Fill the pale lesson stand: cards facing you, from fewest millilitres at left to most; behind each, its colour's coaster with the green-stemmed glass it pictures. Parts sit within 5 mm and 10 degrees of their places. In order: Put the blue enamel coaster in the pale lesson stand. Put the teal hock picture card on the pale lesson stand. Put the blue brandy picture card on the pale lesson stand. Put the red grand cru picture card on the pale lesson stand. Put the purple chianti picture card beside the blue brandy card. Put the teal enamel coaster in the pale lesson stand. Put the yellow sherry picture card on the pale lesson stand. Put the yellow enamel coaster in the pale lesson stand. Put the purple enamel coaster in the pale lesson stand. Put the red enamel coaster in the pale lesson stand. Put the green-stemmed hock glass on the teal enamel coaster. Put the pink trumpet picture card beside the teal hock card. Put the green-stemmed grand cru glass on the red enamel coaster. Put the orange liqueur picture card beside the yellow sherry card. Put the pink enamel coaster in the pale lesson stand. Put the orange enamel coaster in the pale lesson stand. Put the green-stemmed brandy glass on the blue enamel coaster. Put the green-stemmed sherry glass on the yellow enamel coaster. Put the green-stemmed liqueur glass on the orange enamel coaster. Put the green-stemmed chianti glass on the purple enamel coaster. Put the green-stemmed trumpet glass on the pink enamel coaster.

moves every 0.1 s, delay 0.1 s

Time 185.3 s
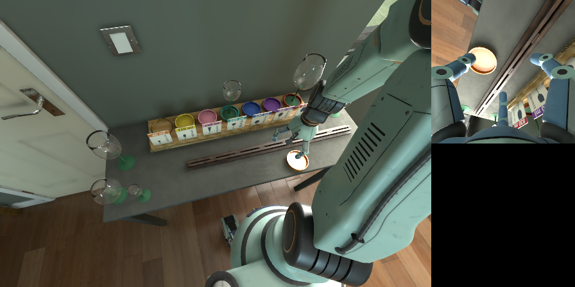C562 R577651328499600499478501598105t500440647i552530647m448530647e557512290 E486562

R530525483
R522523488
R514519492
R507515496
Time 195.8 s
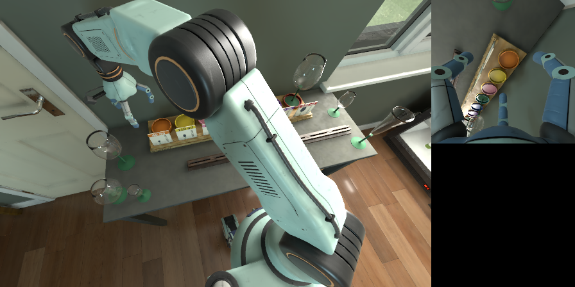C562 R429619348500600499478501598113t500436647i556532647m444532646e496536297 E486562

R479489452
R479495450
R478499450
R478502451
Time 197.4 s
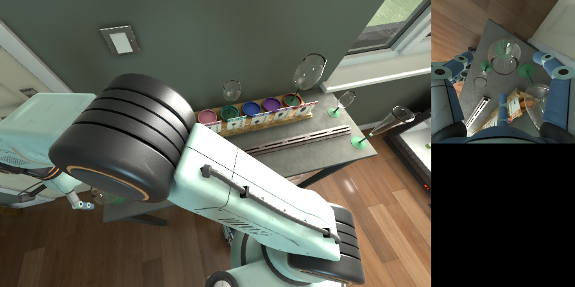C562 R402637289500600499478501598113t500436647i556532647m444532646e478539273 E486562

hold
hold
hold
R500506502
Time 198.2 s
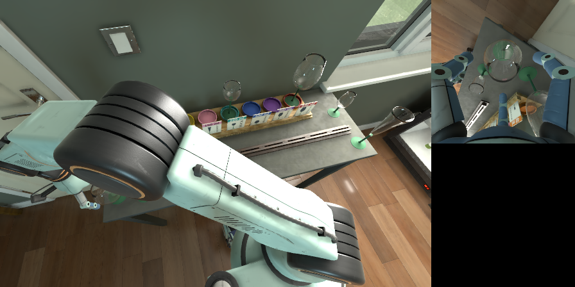C562 R401645290500600499478501598113t500436647i556532647m444532646e477541274 E486562

R500527500
R500522501
R501517500
R500511500
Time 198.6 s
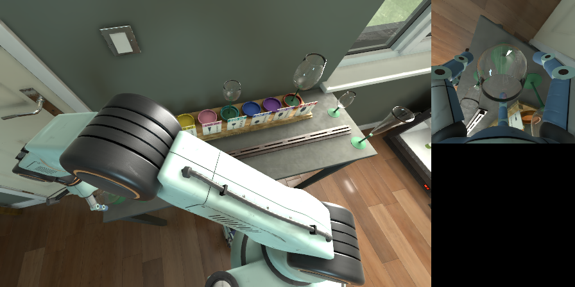C562 R401655290500600499478501598113t500436647i556532647m444532646e473547275 E486562

R500508500
hold
R500501500
hold
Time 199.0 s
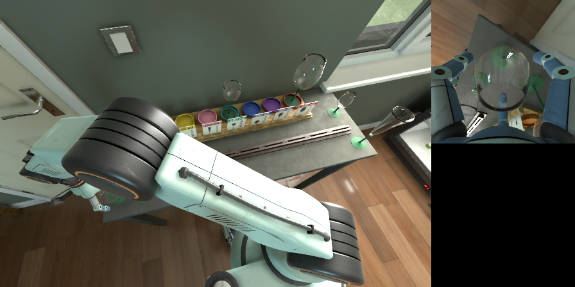C562 R401658290500600499478501598113t500436647i556532647m444532646e472549275 E486562

hold
Rt500512500i491495499m511494500
hold
Rt500510500i490494500m511494500
Rt500495500i489494500m510494500
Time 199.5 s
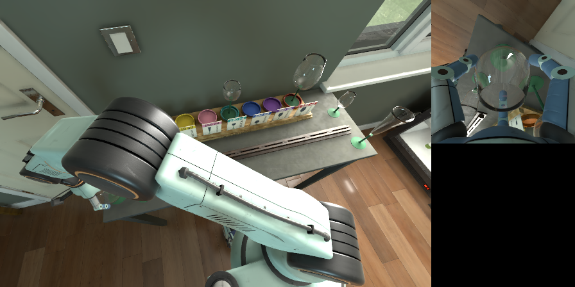C562 R401658290500600499478501598092t500446647i548528646m454527646e472549275 E486562

Rt500495500i496498500m504498500
Rt500502500i490494499m510494499
Rt500511500i483491498m517492498
Rt500511500i482491498m518491498
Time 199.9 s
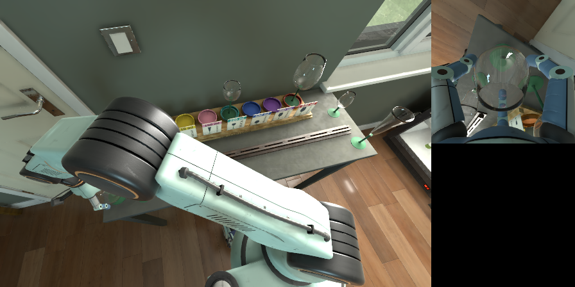C562 R401658290500600499478501598091t500443647i546525646m455524646e472548275 E486562

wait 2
R500496500
R500490500
R501480501
R503470502
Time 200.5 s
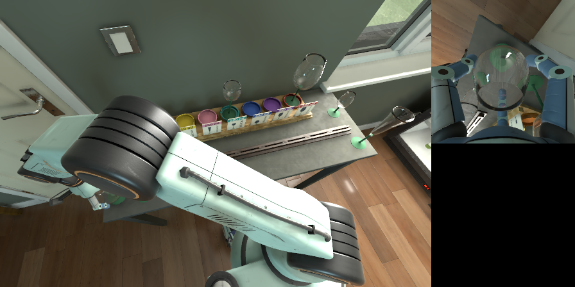C562 R401655290500600499478501598089t500444647i546524646m456524647e474546275 E486562

R508461505
R513453509
R519452514
R525456518
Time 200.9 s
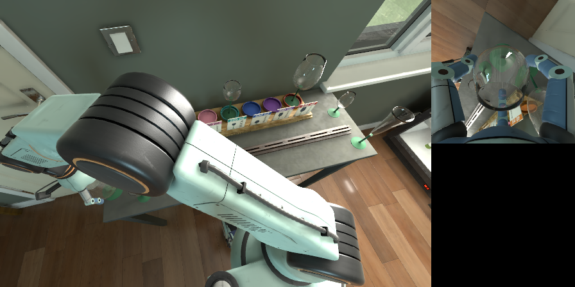C562 R406638293500600499478501598089t500444647i546524646m456524647e483535275 E486562

R529460522500499499500
R533464524
R535469526
R538473528
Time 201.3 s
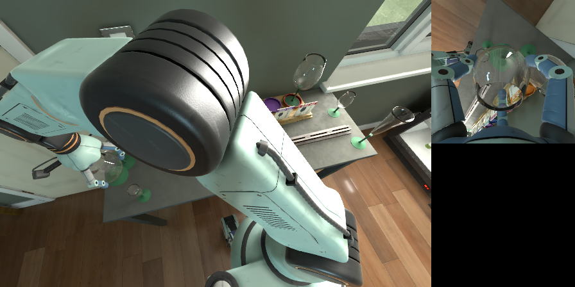C562 R417622301500600499477501597089t500444647i546524646m456524647e493526276 E486562

R539476529500499500500
R540478529
R541481530
R541483530500499499500i482493498m518493497
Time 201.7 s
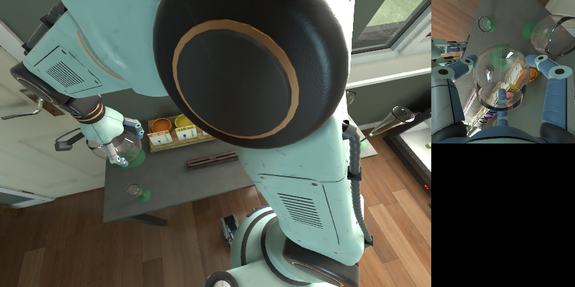C562 R435612313499600499476501597089t500444647i546524646m456523647e508517278 E486562

R542485531
R543487531
R543488532
R543489531500499499500
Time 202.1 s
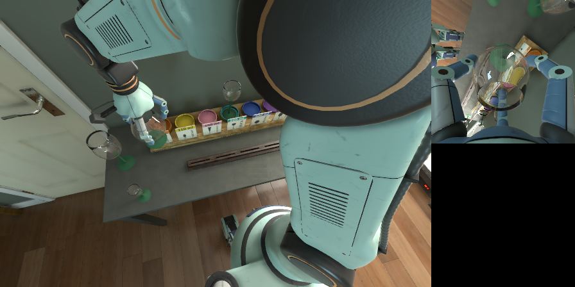C562 R454605326500600498475501597089t500444647i545525646m456524647e520512279 E486562

R542491531
R543492532501499499500
R543492532501499499500
R544492532500499499500
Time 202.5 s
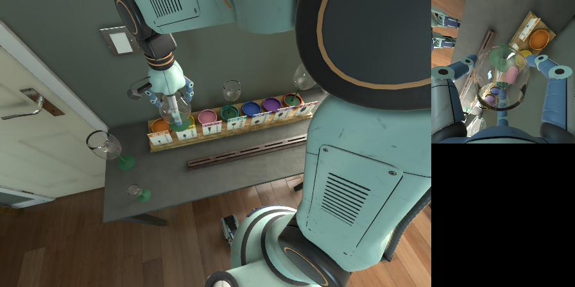C562 R473601339500600499474501597089t500444647i545525646m456524647e528510279 E486562

R543492532
R543493532501499499500
R543493532
R543492531
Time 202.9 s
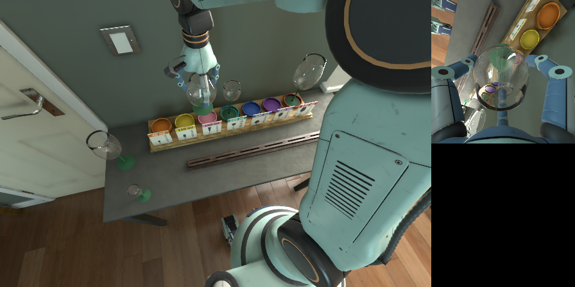C562 R492598352500600498473502596089t500444647i545525646m456524647e534509282 E486562

R544493532500499499500
R544494532
R543497532
R543500532
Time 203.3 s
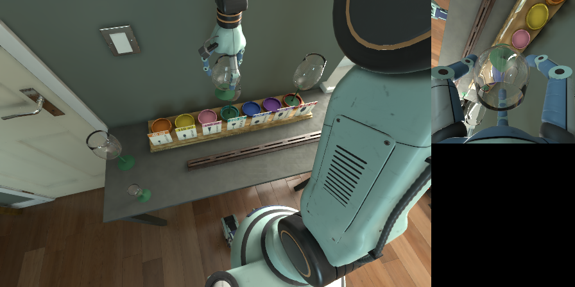C562 R514595368500600498471502596089t500444647i545525646m456524647e538512289 E486562

R543505532
R543510531500499500500
R540518529
R536528527
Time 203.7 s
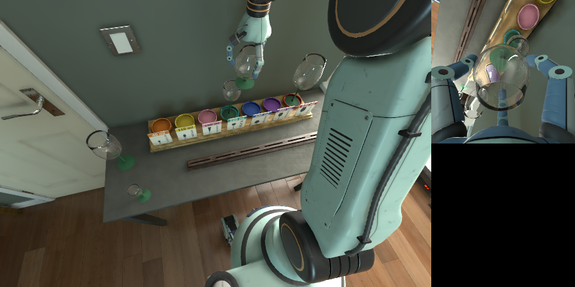C562 R531597379500600498471502596089t500444647i545525646m456524647e542515296 E486562

R530537522501500499500
R522544516
R514550510
R506552504
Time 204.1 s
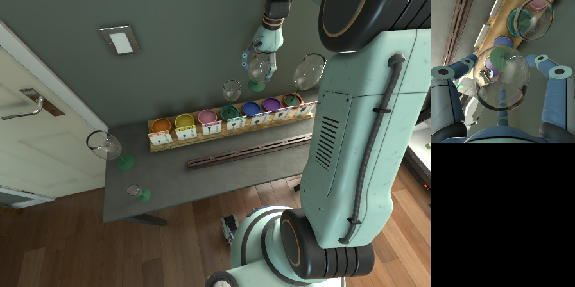C562 R545612389500600498470502596089t500444647i545525646m456524647e546523307 E486562

R501552501
R500549500
R500542500
R500532499
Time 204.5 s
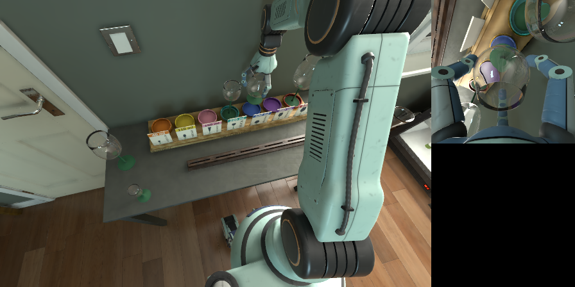C562 R547635390501600498470502596089t500444647i545525646m456524647e546530315 E486562

R499522499
R499515499
R500510500i482494498m518494497
R500506500
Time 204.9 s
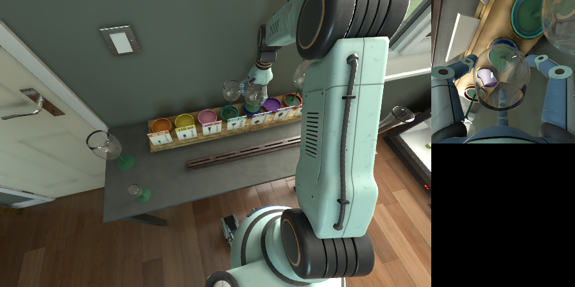C562 R547646390501600499470502596089t500444647i545525646m456524647e546534319 E486562

R500504500
hold
hold
hold
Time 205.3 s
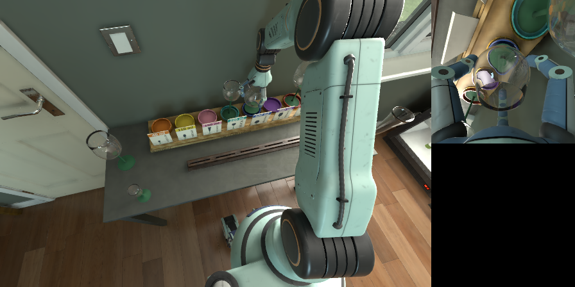C562 R547648390501600499470502596089t500444647i545525646m456524647e546535320 E486562

R500500500
R500502501
R500503501
R500503501
R500503500
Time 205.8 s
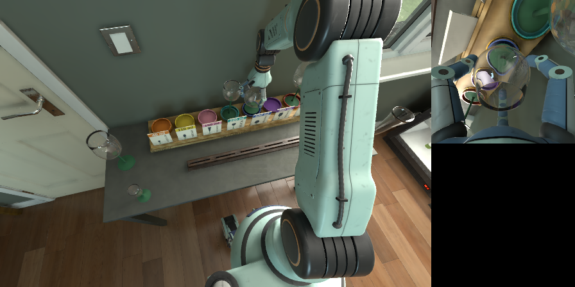C562 R547649390501600499470502596089t500444647i545525646m456524647e546536320 E486562

R500504500
R500505500500499501500
R500505500
R500504499500500500500
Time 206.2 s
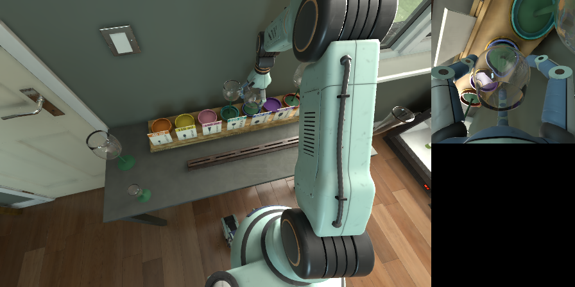C562 R547651390500600499470501595089t500444647i545525646m456524647e546537321 E486562

R500504500
R500504500
R500504500
R500503500
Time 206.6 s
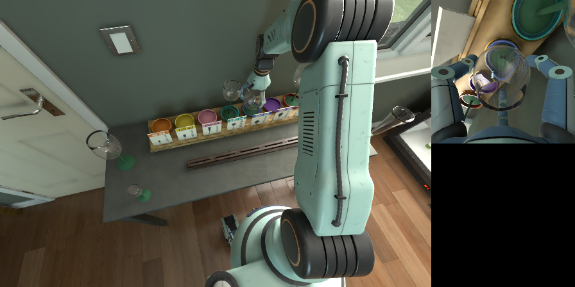C562 R547653390500600499470501595089t500444647i545525646m456524646e546538322 E486562

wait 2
Rt500504500i491497500m509497499
Rt500499500i500500501m500500501
R500501500t500498500i502501500m498501500
Rt500496500i503502500m497502500
Rt500490500i510506500m489507500
R500499500t500492500i509506500
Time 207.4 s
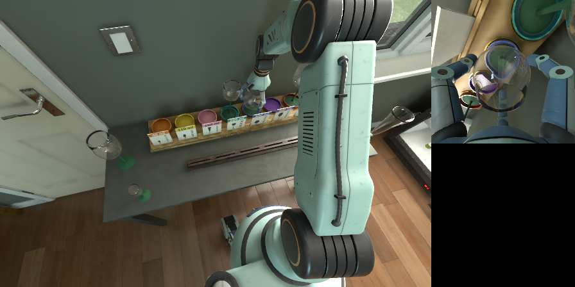C562 R547654390500600499470501595095t500442647i548526647m454526647e546538322 E486562

R500496500t500497500m493505500
R500492500i502502500
R500485500
R500479500
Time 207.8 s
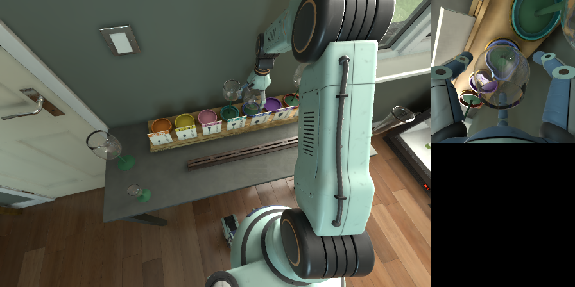C562 R547652390500600499470501595113t500435647i556532647m444532647e546537322 E486562

R500472500
R500468500i499500500
R500470500
R500476500
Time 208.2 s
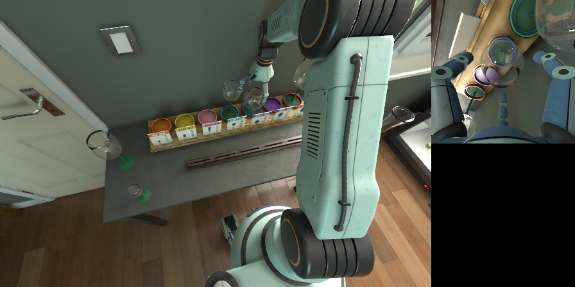C562 R547640390500600499470501595113t500436647i556533647m444532647e546532317 E486562

R500487500
hold
hold
R500500500
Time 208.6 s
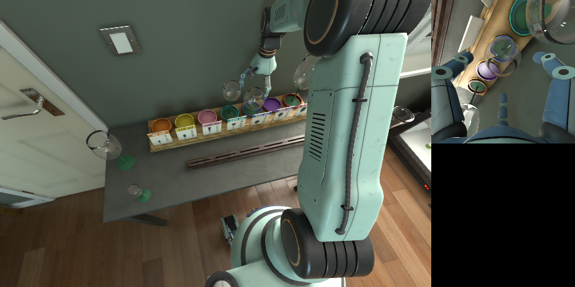C562 R547634390500600499470501595113t500436647i556533647m444532647e546530315 E486562

R501499500t500506500i496497500m505498500
R505497498t500512500i490494500m510495500
R510494495m510494500
R520493490t500507500i490494500m510494500
R530494485500501500500i490494500m510494500
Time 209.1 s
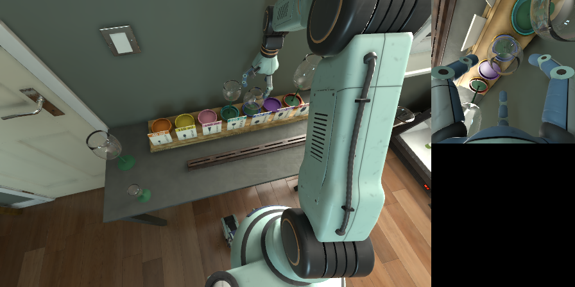C562 R549632389500600499470501595094t500446647i548528647m452528647e547528314 E486562

R539495481t500503500i490494500m509494500
R545496478t500505500i496498500m504497500
R547496477t500508500i496498500m503498500
R547497477500501500500t500502499i496497499m505498499
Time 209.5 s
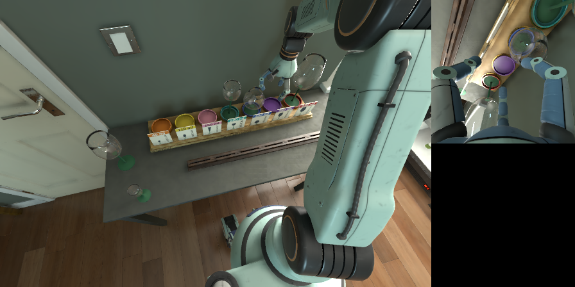C562 R565630381500600499471501596076t500450647i538522647m462522647e553523308 E486562

R548498479500502499500t500506499i489493498m511494498
R550498481t500503500i497499500m503499500
R551498484499502500500t500509499i493497499m506496499
R552498488t500501500i505503501m495503501
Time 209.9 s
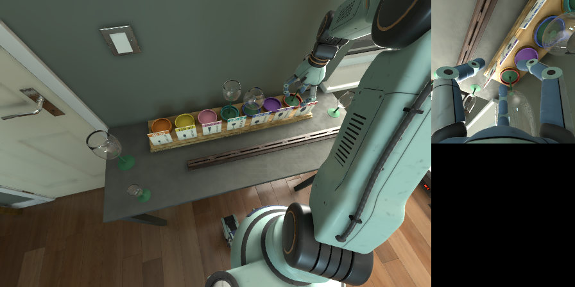C562 R586629371500600499472501596060t500457646i531518646m469518646e561520302 E486562

R552498493500502499500
R553498499
R552497506500501499500
R551498512
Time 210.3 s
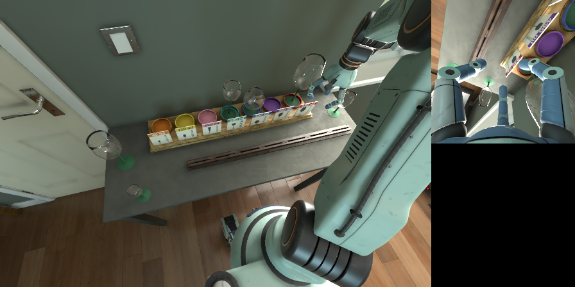C562 R609628367500600499475501597065t500459646i535520647m465520647e571522303 E486562

R549498518500502500500
R548498523
R546500527500501499500
R544502528500501499500
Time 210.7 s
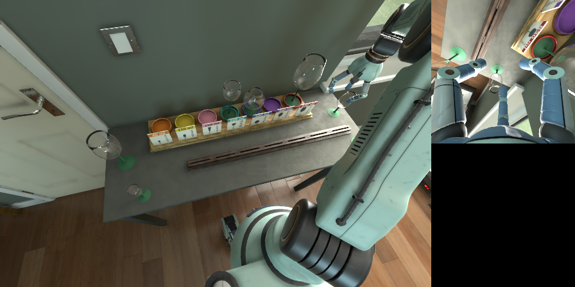C562 R631627374499600499477501597067t500458646i536520647m464521647e583533309 E486562

R541505527
R538508525
R526512518
R516515511501501499500
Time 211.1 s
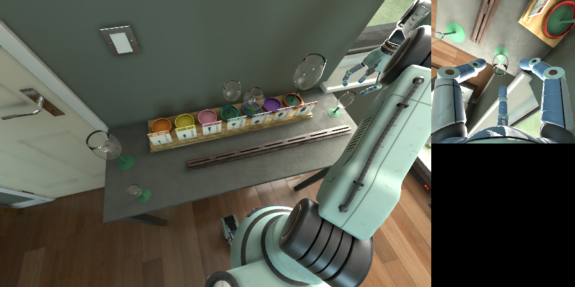C562 R649629385499600498478502597067t500458646i536520647m464521647e596555318 E486562

R507513505
R502511502
R500508501
R500506500
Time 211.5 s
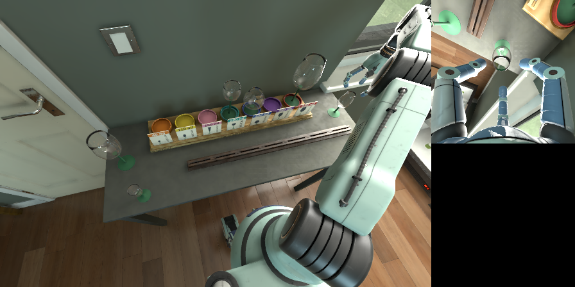C562 R653635387500600499479501598067t500458646i536520647m464521647e600564320 E486562

hold
hold
hold
R500505499
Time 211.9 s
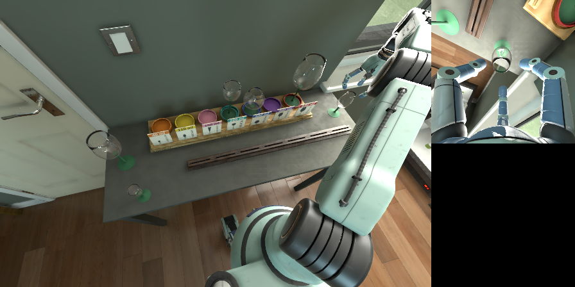C562 R653636387500600499479501598067t500458646i536520647m464521647e600564320 E486562

R501511498
R501518498
R501523499
R500524499
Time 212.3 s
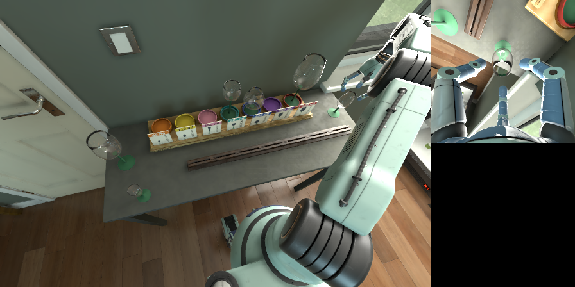C562 R654641387500600499479501598067t500458646i536520647m464521647e600564320 E486562

R500522500
R500518500
R500513500
R500509500
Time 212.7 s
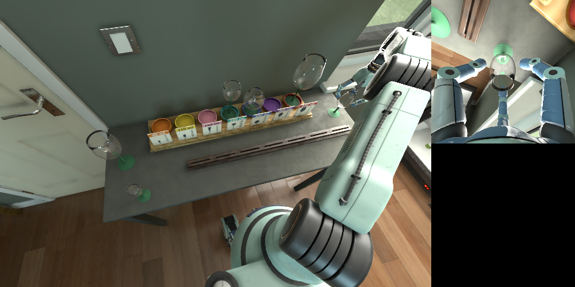C562 R654650387500600499479501598067t500458646i536520647m464521647e601568321 E486562

R500507500
hold
R500501500
hold
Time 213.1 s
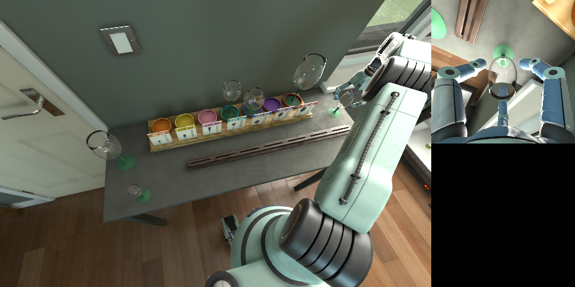C562 R654653387500600499479501598067t500458646i536520647m464521647e601569322 E486562

hold
Rt500512500i489494500m510494500
hold
Rt500512500i489494500m511494500
Rt500503500i499499499m502499499
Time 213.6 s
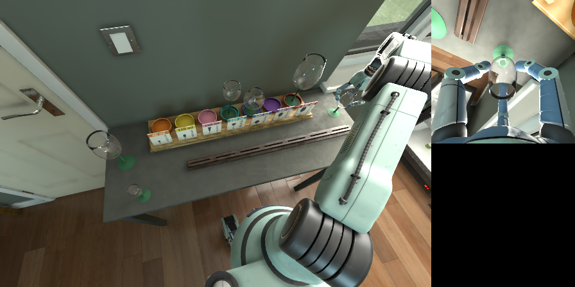C562 R654653387500600499479501598047t500468647i527516647m472516647e601569322 E486562

Rt500504498i494496497m505497497
Rt500509496i487492494m511493495
Rt500511495i484490493m515491494
Rt500511496
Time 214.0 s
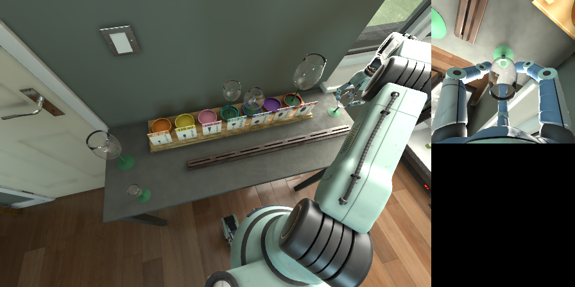C562 R654653387500600499479501598044t500470646i526515646m474515646e601569322 E486562

R499496500i486491494m514493495
R499490500
R494484496
R485480489
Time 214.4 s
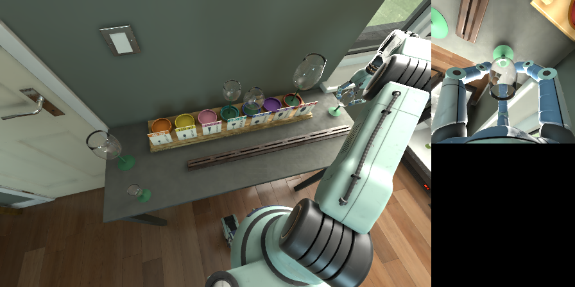C562 R653650387500600499479501598043t500470646i526515646m475515646e601568321 E486562

R474478483
R465480477
R459482473
R457484471
